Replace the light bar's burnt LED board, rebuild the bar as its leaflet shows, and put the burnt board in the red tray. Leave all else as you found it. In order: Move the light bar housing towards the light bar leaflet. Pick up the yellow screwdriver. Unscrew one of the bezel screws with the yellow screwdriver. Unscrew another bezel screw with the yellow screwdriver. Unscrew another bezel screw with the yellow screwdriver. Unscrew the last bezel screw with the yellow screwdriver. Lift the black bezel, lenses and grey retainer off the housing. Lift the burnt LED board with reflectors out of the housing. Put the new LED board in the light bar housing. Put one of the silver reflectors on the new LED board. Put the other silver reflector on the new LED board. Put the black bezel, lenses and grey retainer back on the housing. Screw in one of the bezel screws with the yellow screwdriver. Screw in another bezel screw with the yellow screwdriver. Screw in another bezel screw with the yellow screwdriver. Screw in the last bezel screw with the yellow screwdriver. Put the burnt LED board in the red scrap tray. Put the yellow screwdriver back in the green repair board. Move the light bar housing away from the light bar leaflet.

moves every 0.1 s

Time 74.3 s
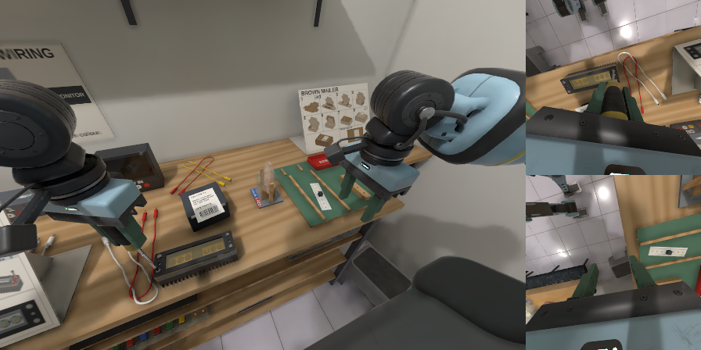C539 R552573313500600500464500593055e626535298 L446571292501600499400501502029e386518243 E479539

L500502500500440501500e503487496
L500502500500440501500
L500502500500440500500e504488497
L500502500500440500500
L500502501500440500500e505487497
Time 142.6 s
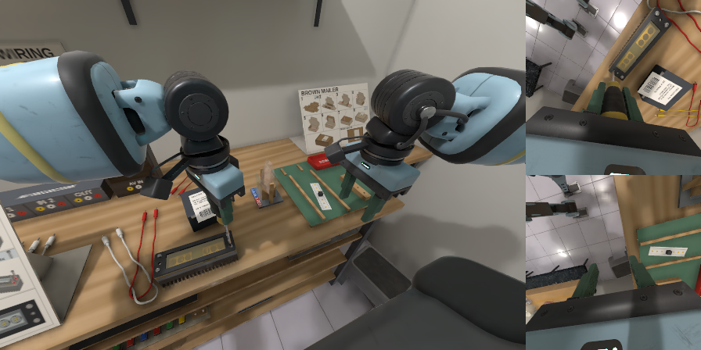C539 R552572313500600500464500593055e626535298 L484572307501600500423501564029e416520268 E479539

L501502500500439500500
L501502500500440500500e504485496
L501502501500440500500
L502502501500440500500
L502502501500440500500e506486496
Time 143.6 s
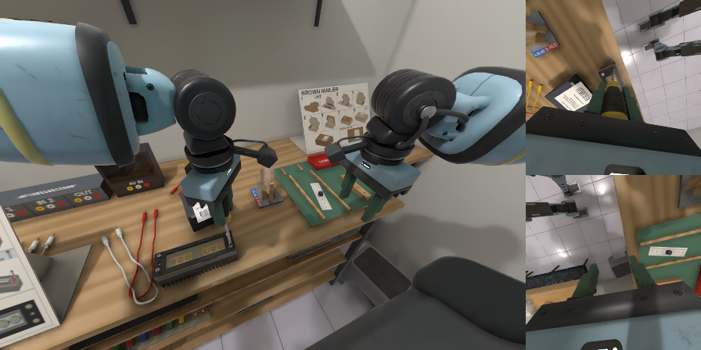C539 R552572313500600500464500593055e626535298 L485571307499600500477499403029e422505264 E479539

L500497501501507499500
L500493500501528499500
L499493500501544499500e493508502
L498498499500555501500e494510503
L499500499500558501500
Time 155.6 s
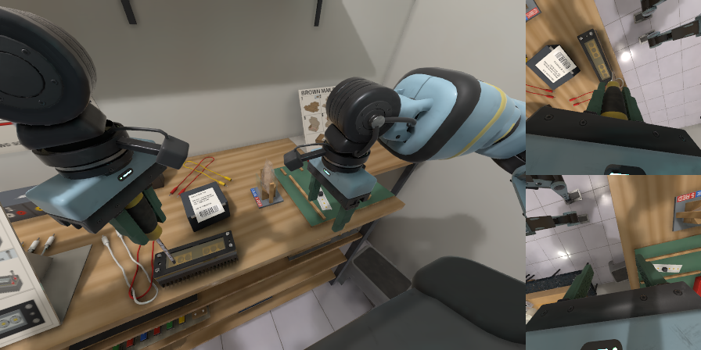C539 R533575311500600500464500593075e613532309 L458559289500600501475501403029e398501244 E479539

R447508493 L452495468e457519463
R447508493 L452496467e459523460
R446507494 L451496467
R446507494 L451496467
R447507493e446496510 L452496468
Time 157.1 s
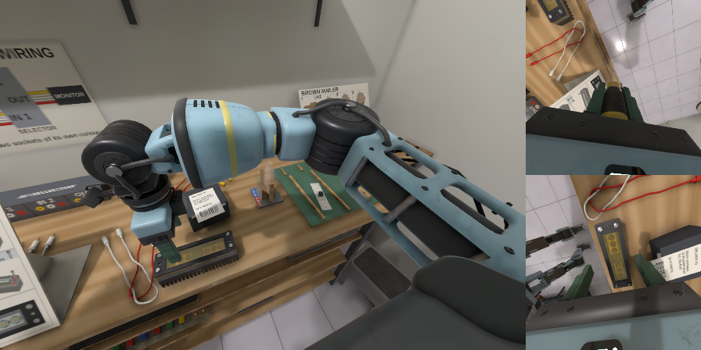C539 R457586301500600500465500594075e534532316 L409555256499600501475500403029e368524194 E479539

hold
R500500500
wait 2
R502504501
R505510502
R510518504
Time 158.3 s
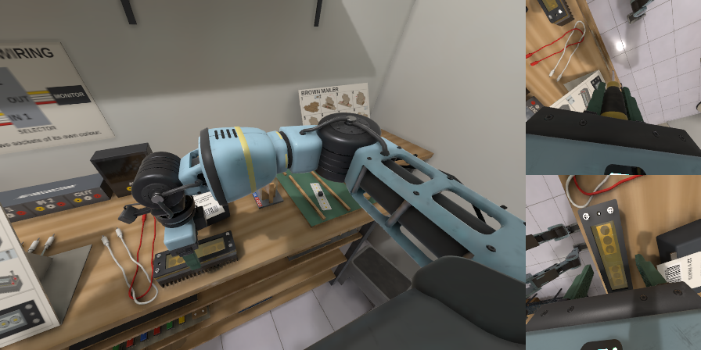C539 R463601304500600500465500594075e539539319 L409555256500600501475500403029e368524194 E479539

R501516501
R500512500
R500507500
R500503500
hold
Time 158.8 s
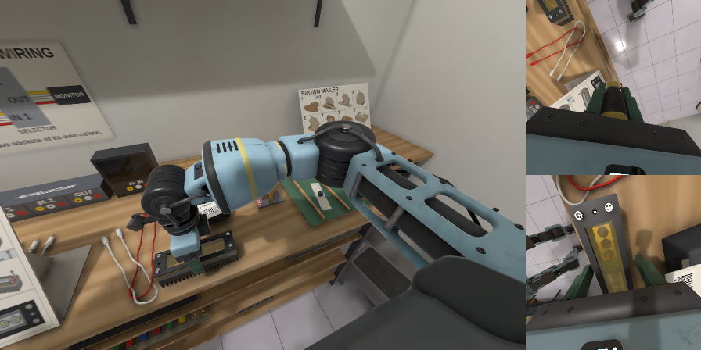C539 R463607304500600500465500594075e539542319 L409555256499600501475500403029e368524194 E479539

hold
R500500500500500500460
R500500500500500500460
R500500500500500500460
R500500500500500500460
R500500500500500500490
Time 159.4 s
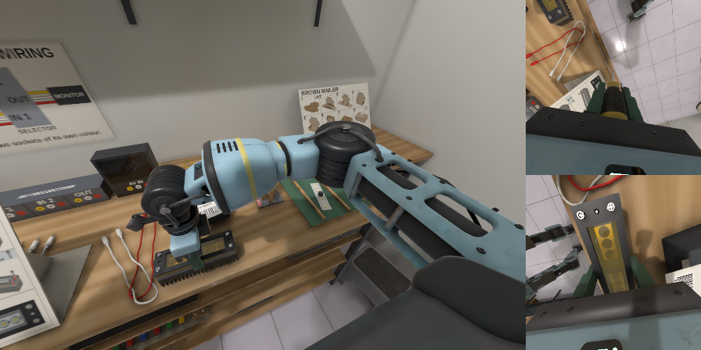C539 R463607304500600500465500594056e539542319 L409555256500600501475500403029e368524194 E479539

R500500500500500500490
R500499500500500500490
R500497500
R500492500
R500486500
R500483500
R500483500
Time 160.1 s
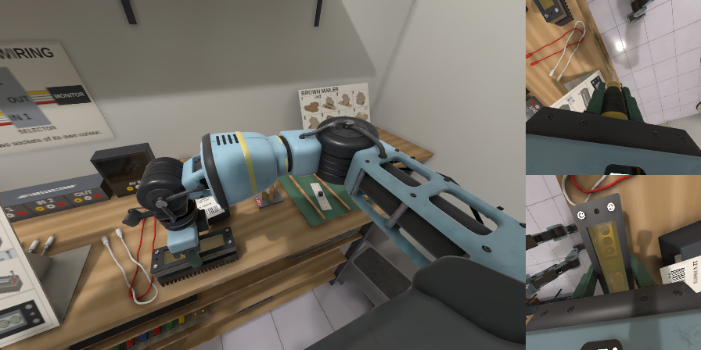C539 R463602304500600500465500594056e539540319 L409555256500600501475500403029e368524194 E479539

R500487500
R500493500
R500497500
hold
hold
hold
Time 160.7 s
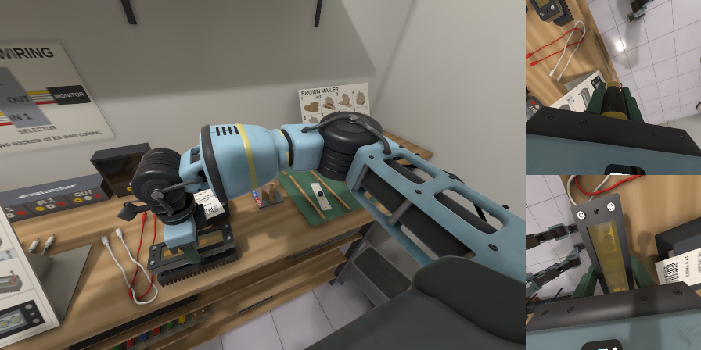C539 R463599304500600500465500594056e539538319 L409555256500600501475500403029e368524194 E479539

R506499502
R514499505
R525499508
R534499511
R540499514
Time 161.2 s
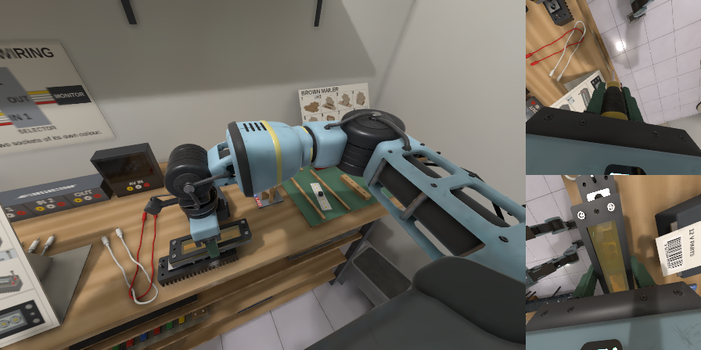C539 R475599308499600500465500594056e550538322 L409555256500600501475501403029e368524194 E479539

R542500515
R543500514e544498504
R542500514e542496501
R542499514
R542499515
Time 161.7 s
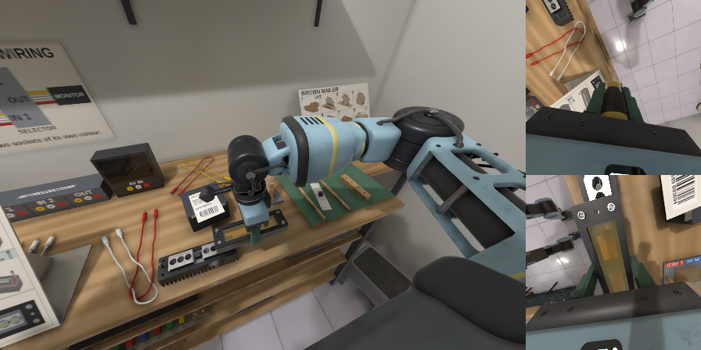C539 R498599316499600500465500594056e573537323 L409555256500600501475501403029e368524194 E479539

R542501514
R539503513
R530511510
R521519507
R512526504e508510498
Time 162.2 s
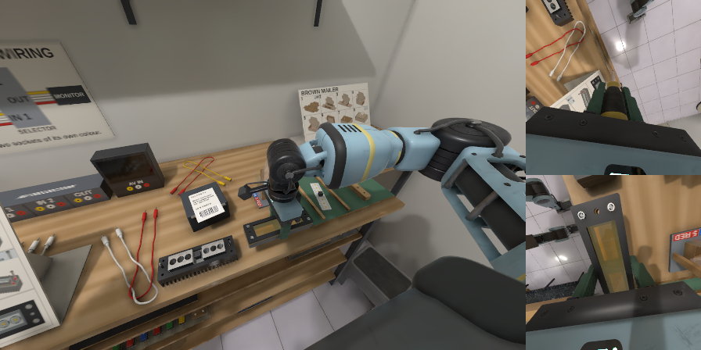C539 R515605322500600499465500594056e592541320 L409555256500600501475500403029e368524194 E479539

R507530502e504511499
R503526501501501500500e500511500
R502518501501501500500
R501512500
R500505501
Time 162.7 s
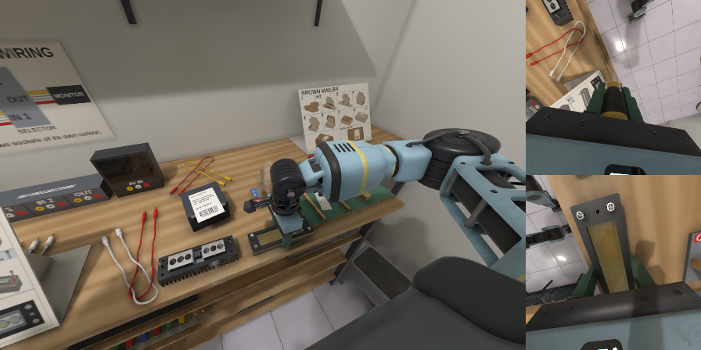C539 R516616322500600500465500594056e593546320 L409555256499600501475500403029e368524194 E479539

hold
R500501500
hold
hold
R500501500500500500519
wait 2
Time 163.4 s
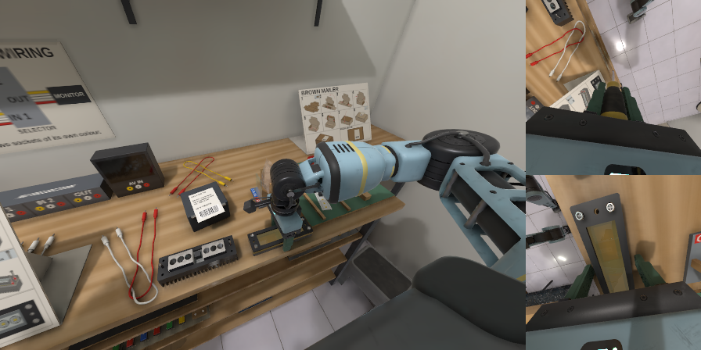C539 R516616323500600500465500594075e593546320 L409555256500600501475500403029e368524194 E479539

hold
R500499500
R500496500
R500487500
R500477500
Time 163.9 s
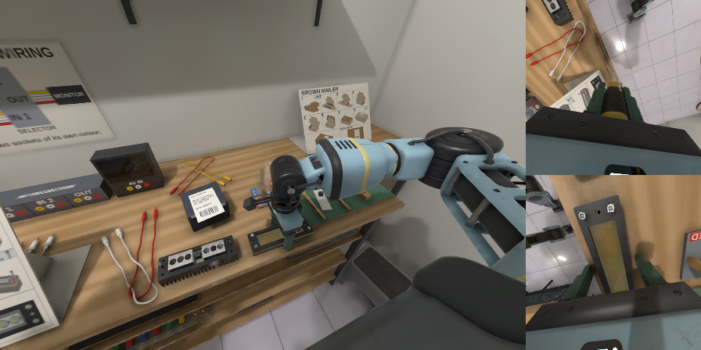C539 R516612323500600500465500594075e593545320 L409555256500600501475500403029e368524194 E479539

R500469499
R499462499
R491464497500500500485e492480501
R479473493
R466484488
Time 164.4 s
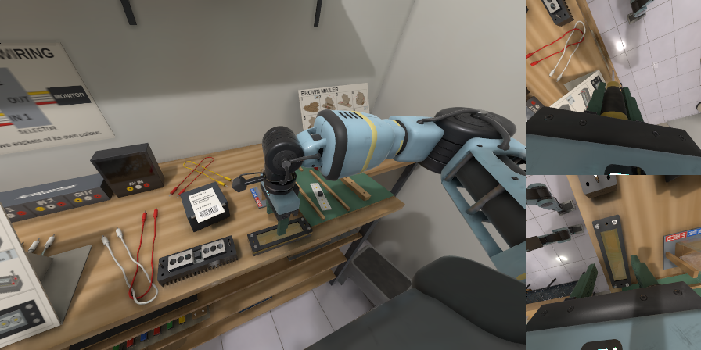C539 R510596321500600500466500594060e589537321 L409555256499600501475500403029e368524194 E479539

R454494485
R447499483
R445500481
R446499481e443496499
R446500482500499500500
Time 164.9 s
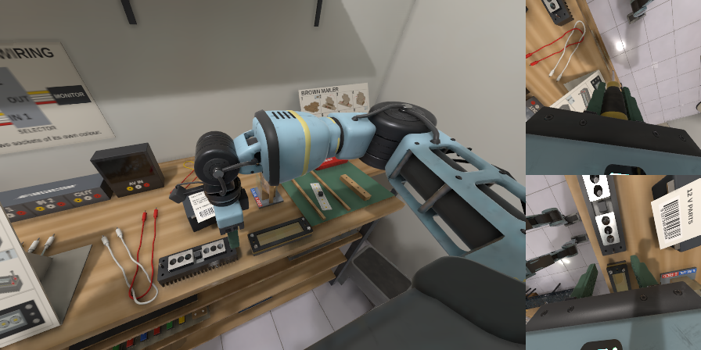C539 R481595311500600500465500594060e561535323 L409555256499600500475500403029e368524194 E479539

R447500482
R448500482
R457500485
R470500490
R484500495
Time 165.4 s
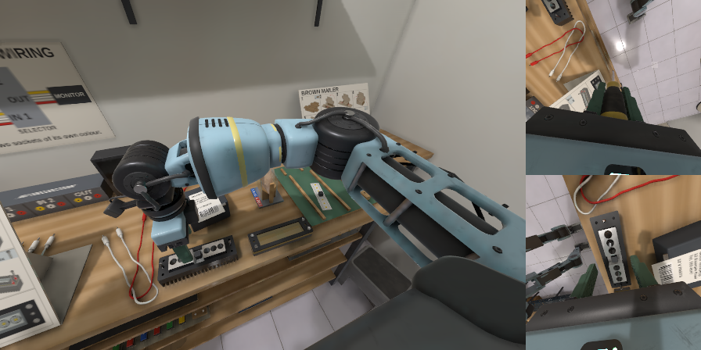C539 R459595303501600500465500594060e536536318 L409555256499600501475500403029e369524194 E479539

R493500498
hold
hold
hold
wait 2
R503503501500500500465
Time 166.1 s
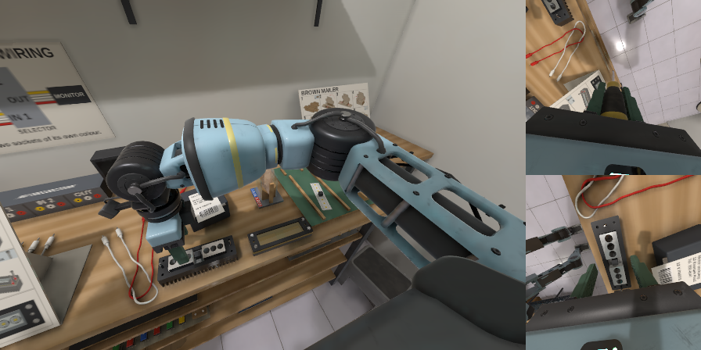C539 R458595303500600500465500594057e535536317 L409555256500600501475500403029e368524194 E479539

R505508502
R508514503
R509519504
R508520503
R506518502
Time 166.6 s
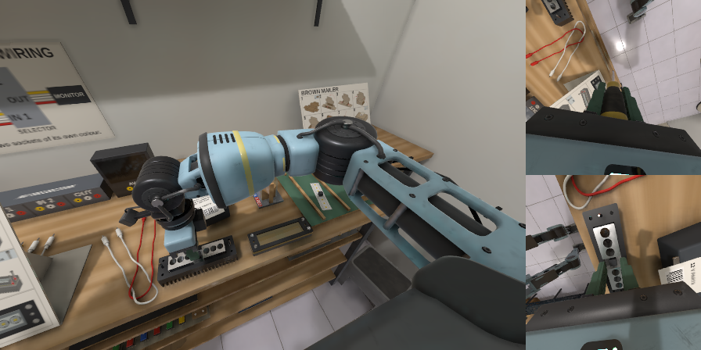C539 R462604304500600500465500594025e538540319 L409555256500600501475500403029e368524194 E479539

R503514501
R501510500
R500505500
R500502500
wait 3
R500500500500500500475
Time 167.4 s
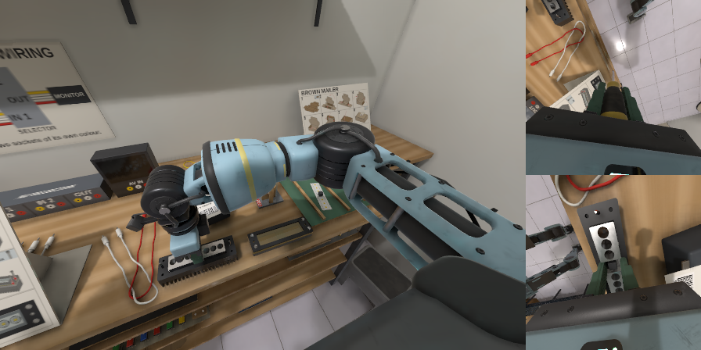C539 R463607305500600500465500594025e539543319 L409555256500600501475500403029e368524194 E479539

hold
hold
hold
R500499500
R500496500
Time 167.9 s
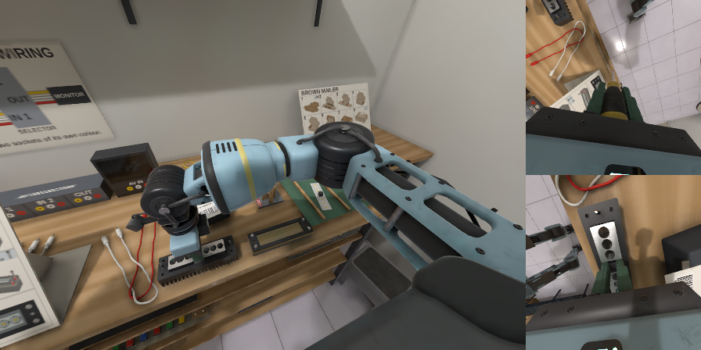C539 R463607304500600500465500594013e539542319 L409555256500600501475500403029e368524194 E479539

R501490501
R502482501
R506479504
R515481509e515487504
R524487515e524488506
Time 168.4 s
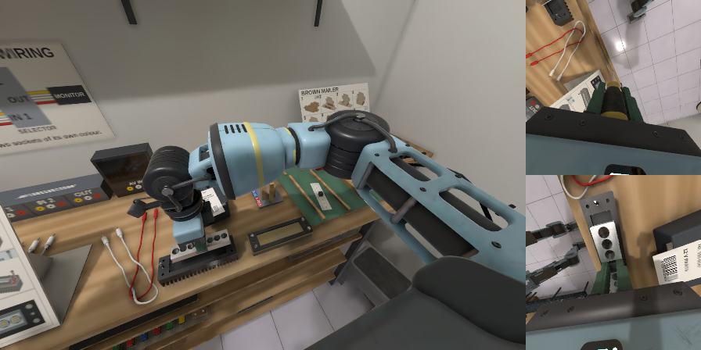C539 R467598308500600500465500594013e543538320 L409555256500600501475501403029e368524194 E479539

R530494519
R534499521
R537500522500501500500
R536500523
R534501523
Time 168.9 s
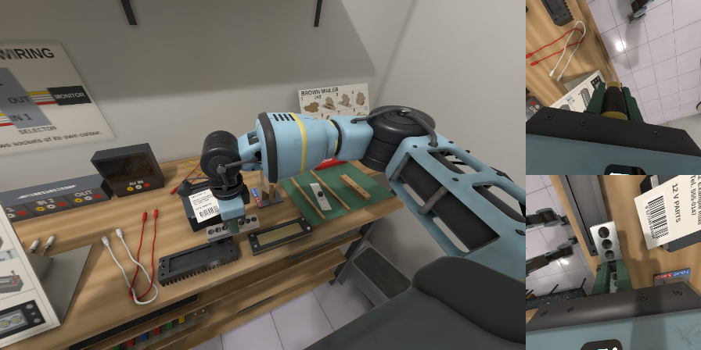C539 R486598319499600500466500594013e562537324 L409555256500600501475500403029e368524194 E479539

R529505524
R524509527
R519514526
R514518523
R508521517
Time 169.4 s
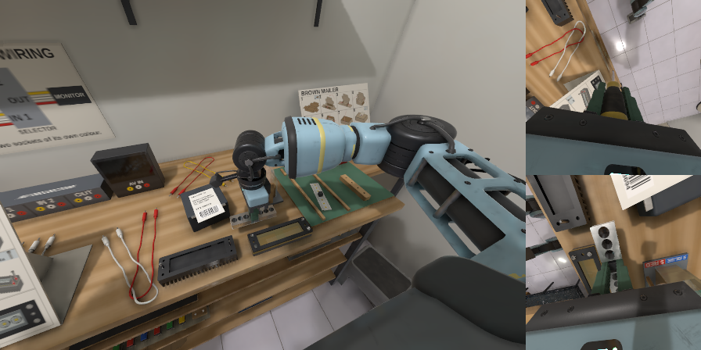C539 R497605332500600500466500594013e574541324 L409555256500600501475500403029e368524194 E479539

R504524510
R501523504
R501520501e499506500
R500513500
R500508500
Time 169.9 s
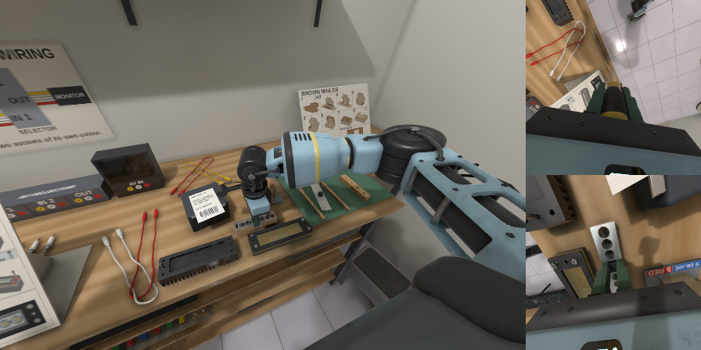C539 R498615334500600500465500594013e574546324 L409555256499600501475500403029e368524194 E479539

hold
R500502500
hold
hold
R500502500500500500512
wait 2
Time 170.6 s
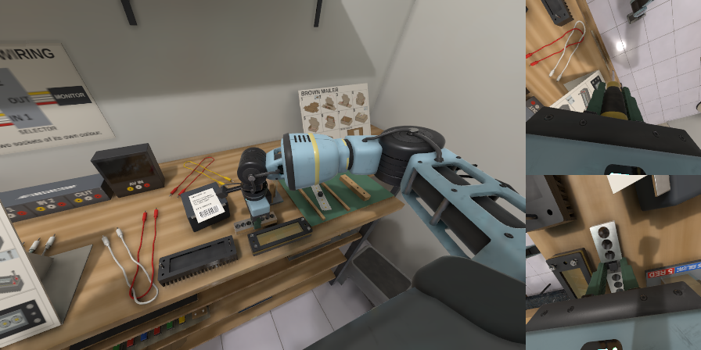C539 R498616334500600500465500594025e573546324 L409556256500600501475500403029e368524194 E479539

hold
R500498500
R500495500
R500488500
R500479500
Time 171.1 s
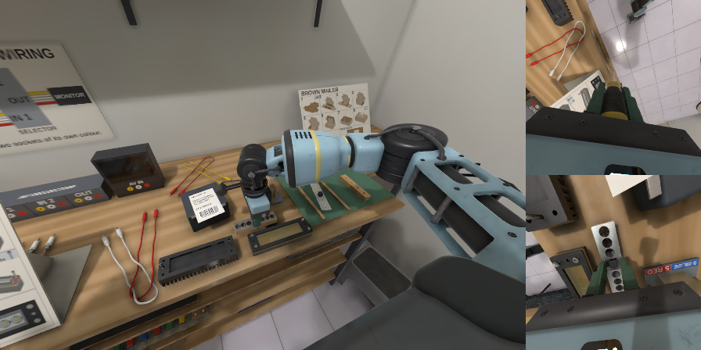C539 R498613334500600500465500594025e574545324 L409555256500600501475500403029e368524194 E479539

R500469499
R500461499
R500456500
R501454501500499500500
R504453502500497500500
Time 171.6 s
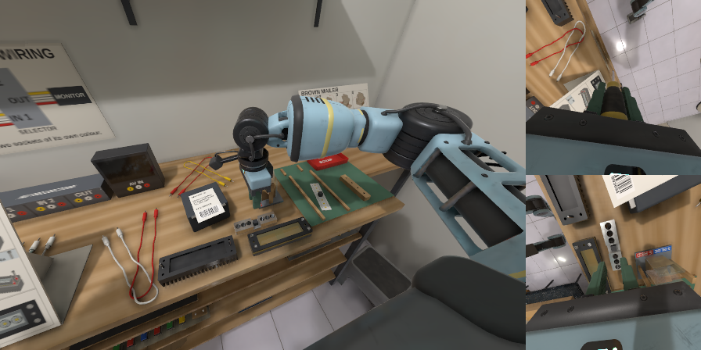C539 R498592334500600500465500594025e575536323 L409555256500600501475500403029e368524194 E479539

R508453503500495500500e506476496
R518460507500488500500
R531472512500479500500 L500499500
R542486517500472500500
R550495521500466500500
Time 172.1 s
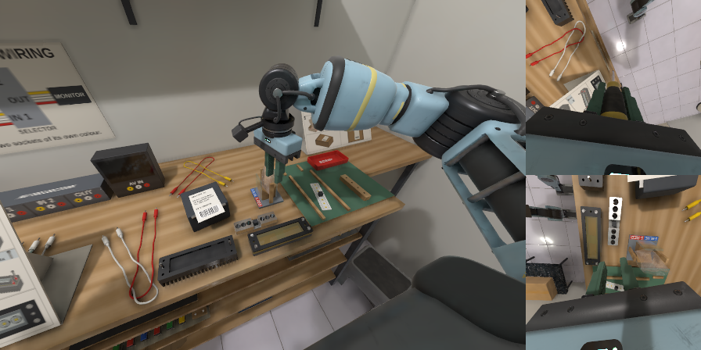C539 R511574339499600500439499579025e586529320 L409555256500600501475501403029e368524194 E479539

R554501522500463500500
R555504522500462499500e540508488
R553510521500464499500e536508486
R548519520500467500500e532511486
R544529519500470500500
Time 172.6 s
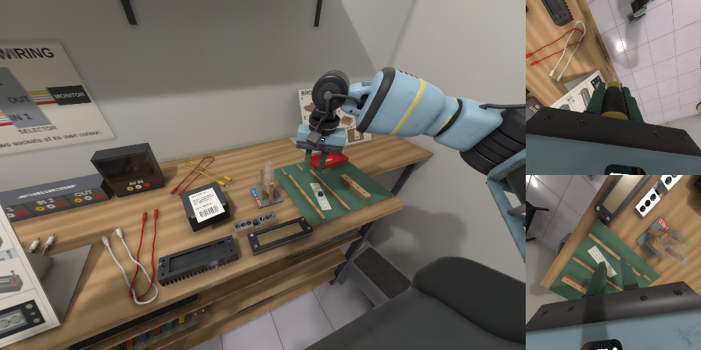C539 R541580352500600500402500519025e606534313 L409555256500600501475501403029e368524194 E479539

R540534517501473500500
R533535513501479500520
R524532510500486500500
R515526507500492499500
R508517503
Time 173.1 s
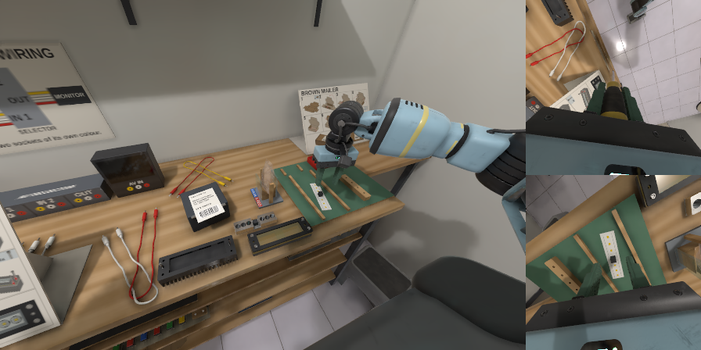C539 R555596358500600500401500490045e615542309 L409555256500600501475500403029e368524194 E479539

R503509501
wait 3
R500500500
hold
hold
R500504502500500500480
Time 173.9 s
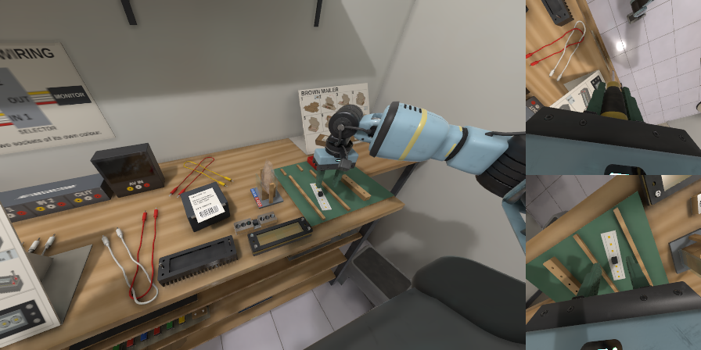C539 R556598358500600500401500490045e616543308 L409555256499600501475500403029e368524194 E479539

R500509505
R500516509
R499521511
R499523511
R500521508
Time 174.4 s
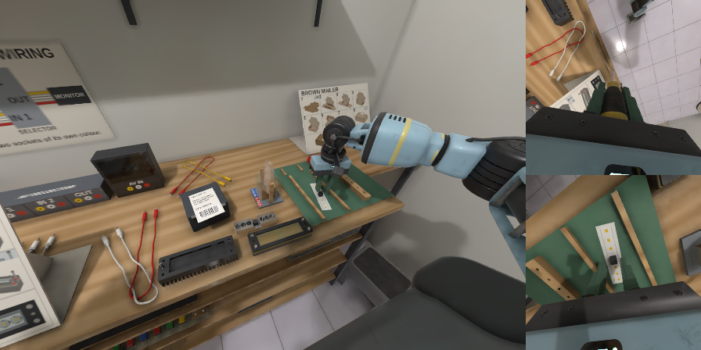C539 R556608363501600500401500490025e613546310 L409555256499600501475500403029e368524194 E479539

R500516504
R500512501
R500506500
R500503500
hold
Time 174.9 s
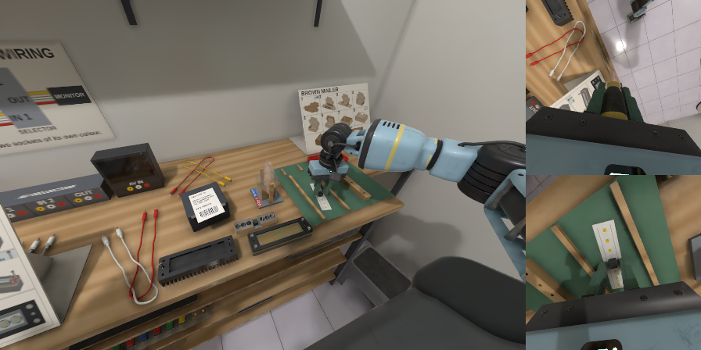C539 R555612364500600500401500490025e612548311 L409555256500600501475500403029e368524194 E479539

hold
hold
R500499500500501501475
hold
R500500500500500500500
hold
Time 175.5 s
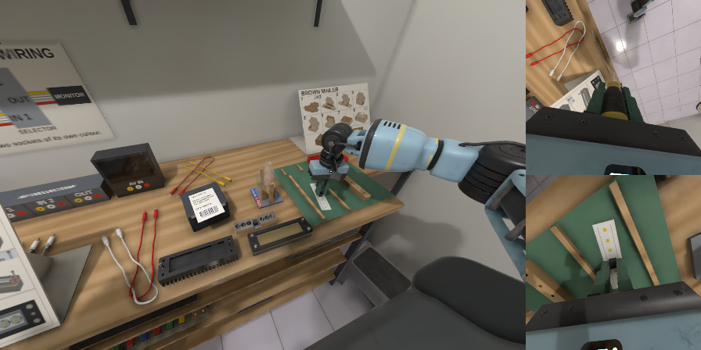C539 R555612364500600500400500490013e612548311 L409555256499600501475500403029e368524194 E479539

R500499500
R500496500
R500487500
R500476499e502488499
R497467497500501500500
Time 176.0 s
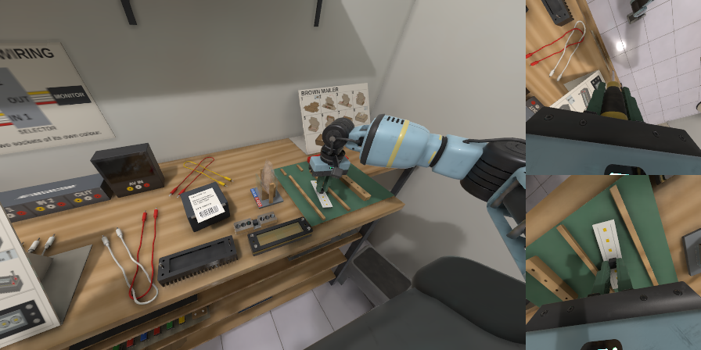C539 R555607363500600500400500490013e612546310 L409555256500600501475500403029e368524194 E479539

R492462494500503500500
R483459490500507500500
R474458484499511500500
R468458480499513500500
R465459478500514500500
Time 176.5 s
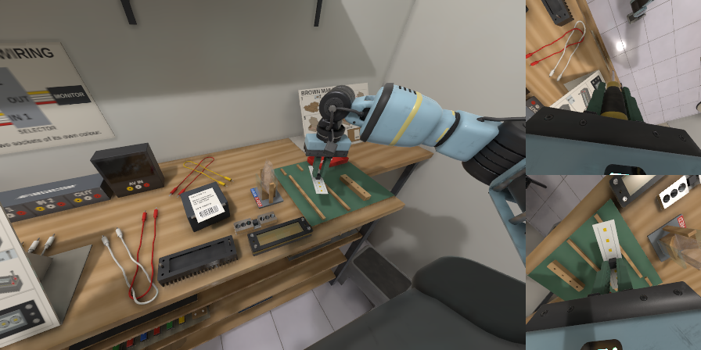C539 R545585357500600500400500506013e609538313 L409555256499600501475500403029e368524194 E479539

R463466476500515499500e479481509
R459477473499517499500e476483510
R455488472499519500500e472489510
R453495471500520500500e471492510
R453502470500520500500e468494510
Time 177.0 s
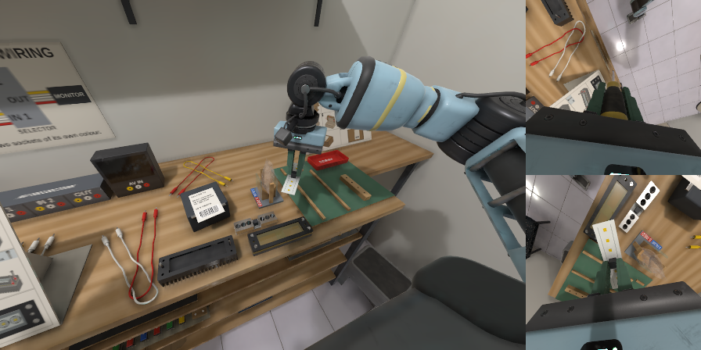C539 R522573342501600500407501538013e595530318 L409555256499600500475500403029e368524194 E479539

R454507471500519501500e466495509
R455515472500518501500
R458525474500518500500
R460533475499517500500
R461534475499517501500
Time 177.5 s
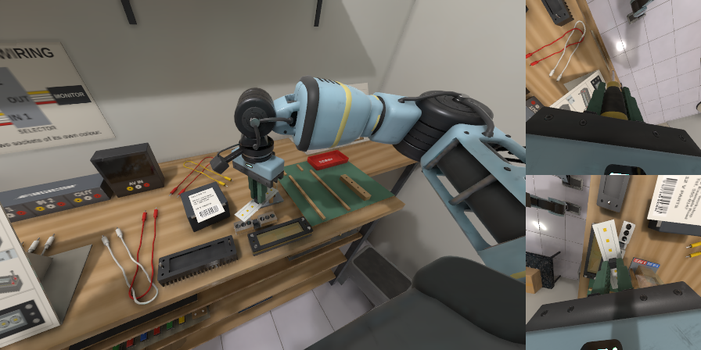C539 R500582328501600500423500564013e575531323 L409555256499600501475500403029e368524194 E479539

R460529475500517501500
R458519473500518500500
R455511472500519500500e455500497
R453506470500519500500
R457506473500517500500
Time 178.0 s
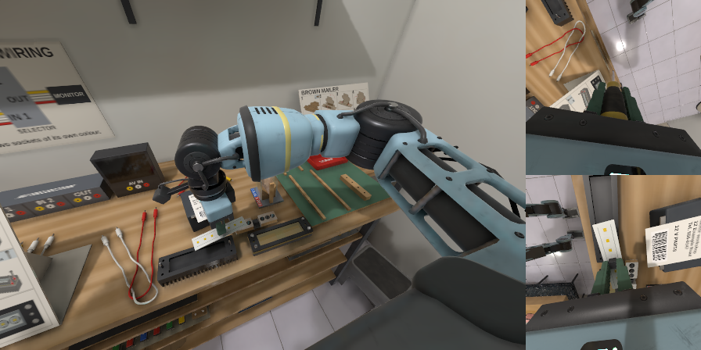C539 R475594312500600500452501588013e551534322 L409555256499600500475500403029e368524194 E479539

R466512478500514500500
R477519485500509501500
R487522492
R494518497
R498512499500500500500
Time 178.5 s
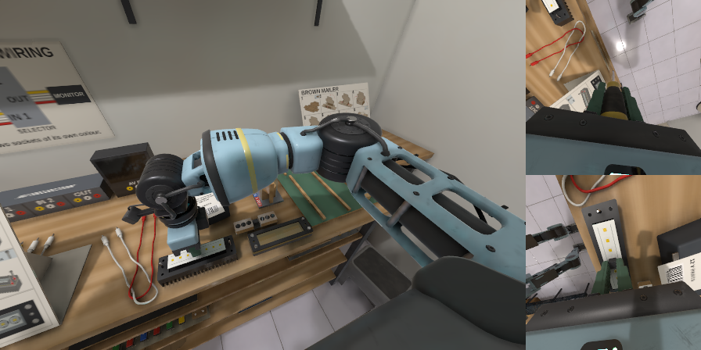C539 R463603305500600500465500594013e539539319 L409555256499600501475500403029e368524194 E479539

R500505500
R500502500
hold
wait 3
R501500500
R501502500
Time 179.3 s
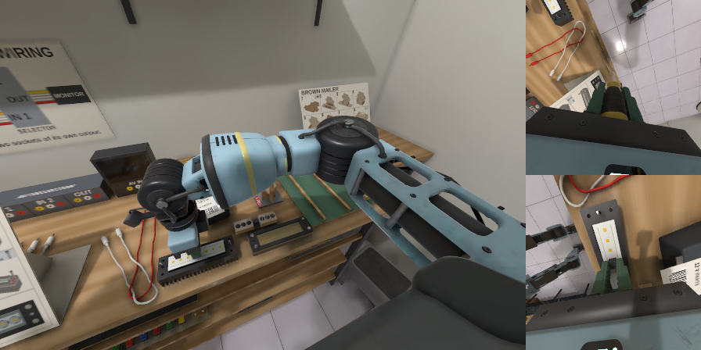C539 R463604305500600500465500594013e539540319 L409555256500600501475500403029e368524194 E479539

R501504500500499500500
R501506500
R501507500
R500506500
R500503500
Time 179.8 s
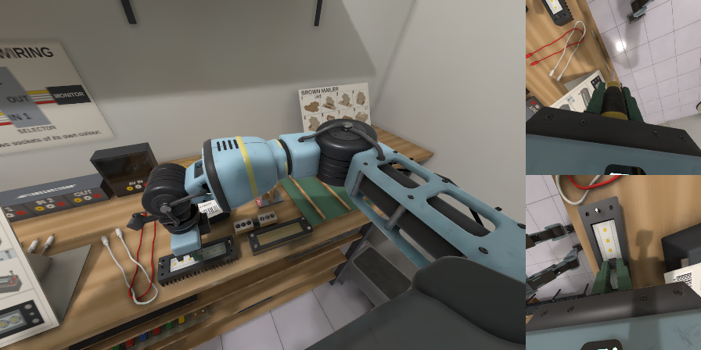C539 R463606305500600500464500593013e539541319 L409555256500600501475500403029e368524194 E479539

R500503500
hold
hold
R500503500500500500512
hold
hold
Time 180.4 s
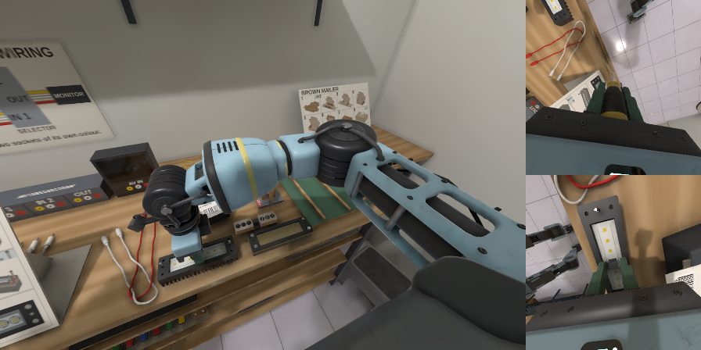C539 R463607305500600500464500593025e539542319 L409555256500600501475500403029e368524194 E479539

hold
R500498500
R500495500
R500487500
R500478500
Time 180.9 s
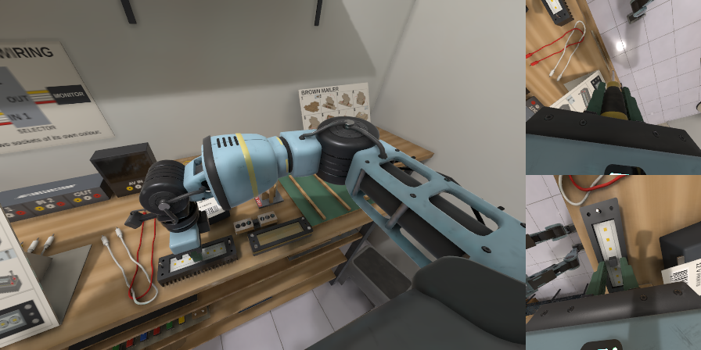C539 R463603305500600500464500593025e539540319 L409555256500600501475500403029e368524194 E479539

R505473505
R512474513
R522481523
R531491533e534494508
R537499538e537496507
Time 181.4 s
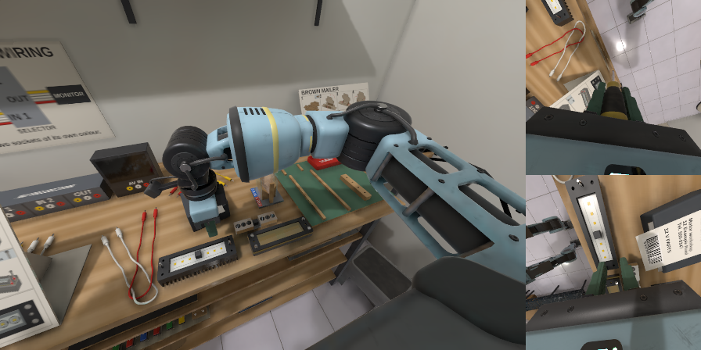C539 R474594316500600500464500593025e550534322 L409555256500600501475500403029e368524194 E479539

R538503539500501500500e538501506
R532508534500501500527
R523518524
R512518515
R506516507
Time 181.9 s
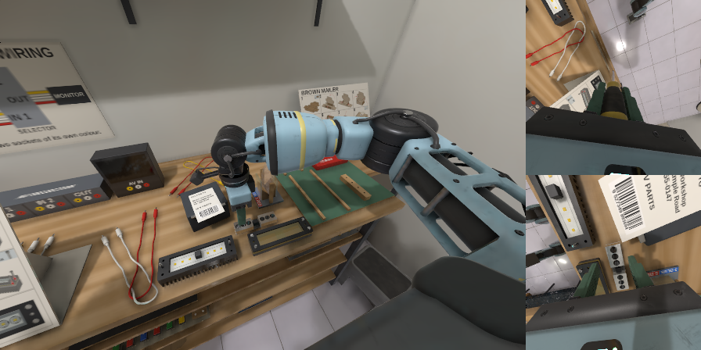C539 R487601330500600500465500594052e564538324 L409555256500600501475500403029e368524194 E479539

R503510502
R501504501
hold
R500500500
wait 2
R501505501500500500495
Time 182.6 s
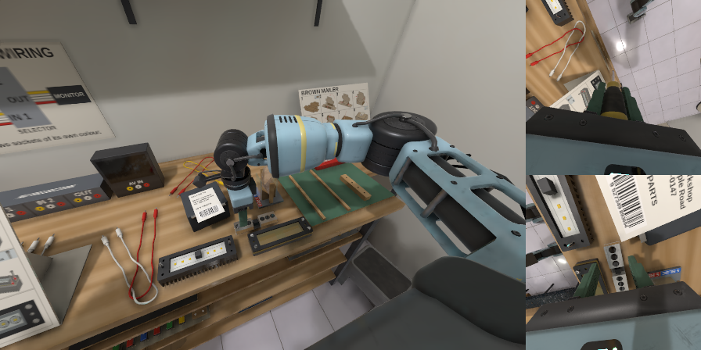C539 R487602330500600500465500594052e565539324 L409555256499600501475500403029e368524194 E479539

R501512501
R502520501
R502524501
R502521502
R501516501500501500500
